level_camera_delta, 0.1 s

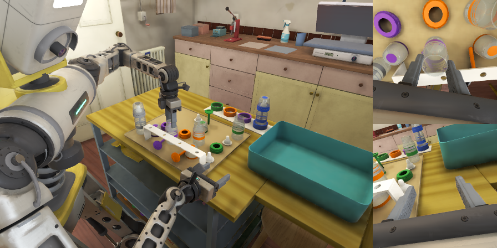R 90 543 568, 67 19 72, 73 0 -68, 72. L -74 497 819, 0 100 0, 47 0 -88, 41. Base. Camera 603, -1 53 85, 100 2 0

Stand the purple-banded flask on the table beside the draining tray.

R500500500 L500496500500500500495 B500500500
